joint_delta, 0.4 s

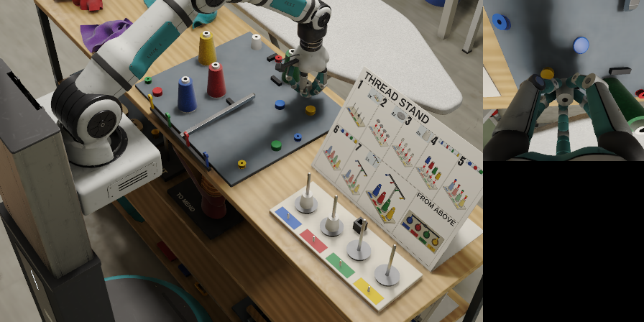R joints -1 54 75 0 51 -31, 708 18 912, 0 0 -100, 85 53 0, 24, tips 0 -18 147, 19 -7 146, 13 17 147, -12 16 147, -17 -6 146. Torso joints 751. Base. Camera -341 -1071 2259, 41 54 -74, 80 -60 0

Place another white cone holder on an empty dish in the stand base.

R566382634500484429485t500511494i486506492m490487491r510487491l514503492 B500500500
